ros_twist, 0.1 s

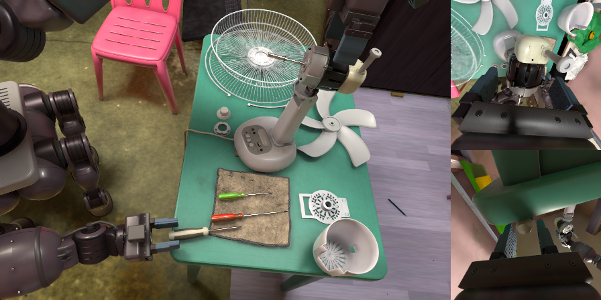R 610 399 769, 30 95 0, -95 30 0, 39. L 495 791 1102, 21 -14 -97, 80 -54 25, 94. Camera 788 368 1447, -42 30 -86, 43 90 10

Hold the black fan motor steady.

right_twist: {linear: {x: 0.016, y: 0.054, z: -0.037}, angular: {x: 0.00, y: 0.00, z: 0.00}}
right_gripper: {position: 0.039}
left_twist: {linear: {x: 0.044, y: 0.003, z: -0.105}, angular: {x: 0.01, y: -0.02, z: -0.04}}
left_gripper: {position: 0.094}
